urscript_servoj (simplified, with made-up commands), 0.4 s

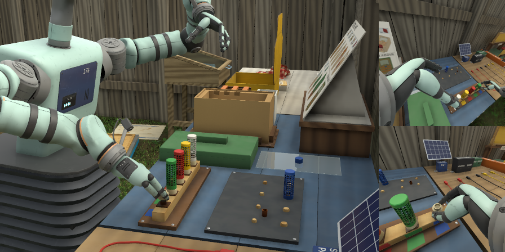R joints 66 97 -73 131 39 -52 156, 520 -300 910, 42 51 -75, 77 -64 -1, 11, tips 13 22 104, 13 54 106, 6 37 56. L joints 86 71 -31 116 116 -80 113, 481 86 1185, -9 -78 -62, -99 2 13, 81, tips 13 10 103, 18 -89 104, 3 -89 105. Torso joints 186. Base. Camera 926 -1178 1351, -35 89 -29, 93 36 0
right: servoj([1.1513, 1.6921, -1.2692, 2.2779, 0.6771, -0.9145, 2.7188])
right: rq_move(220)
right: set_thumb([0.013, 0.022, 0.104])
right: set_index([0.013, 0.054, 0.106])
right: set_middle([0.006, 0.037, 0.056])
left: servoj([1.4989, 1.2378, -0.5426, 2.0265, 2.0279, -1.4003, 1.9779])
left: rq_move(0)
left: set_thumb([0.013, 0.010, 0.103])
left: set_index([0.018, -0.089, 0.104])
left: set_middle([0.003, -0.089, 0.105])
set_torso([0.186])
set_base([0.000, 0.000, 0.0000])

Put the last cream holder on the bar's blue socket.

right: servoj([1.1486, 1.6901, -1.2696, 2.2713, 0.6734, -0.9085, 2.7160])
right: rq_move(255)
right: set_thumb([0.014, 0.027, 0.103])
right: set_index([0.013, 0.050, 0.104])
set_base([0.000, 0.000, -0.0003])
